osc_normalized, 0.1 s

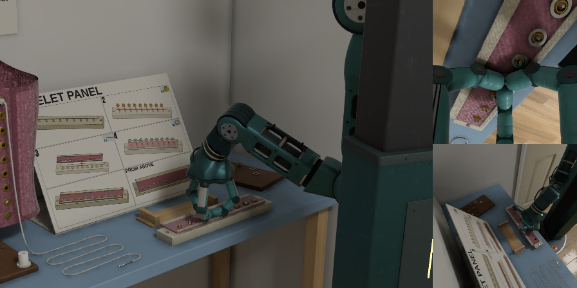R 297 202 771, 1 1 -100, -93 -37 -1, 4, tips 0 -10 133, 9 5 132, -9 5 134. Base. Camera -1028 729 1391, 88 -36 -30, -37 -93 3

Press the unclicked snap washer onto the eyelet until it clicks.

[0.000, 0.000, 0.037, 0.000, 0.000, 0.000, 1.00, 0.000, 0.000, 0.000, 0.000, 0.000, 0.000, 0.000, 0.000, 0.000, 0.000, 0.000, 0.000]
